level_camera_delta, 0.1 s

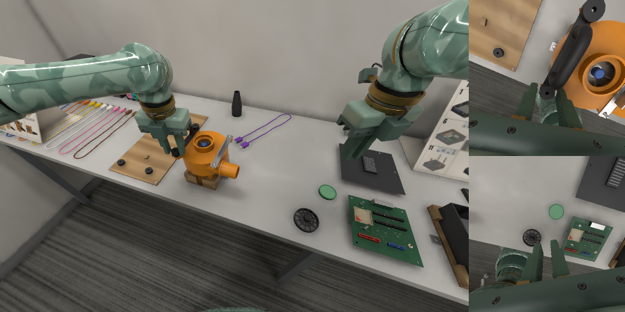R 256 280 261, 2 100 1, 99 -2 17, 14. L -163 343 333, 0 100 -1, 99 0 -12, 30. Base. Head 0 48. Camera 1291, 0 74 67, 100 0 0

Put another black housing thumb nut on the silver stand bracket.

R536481501500500500500 L500477500500500500506 B500500500
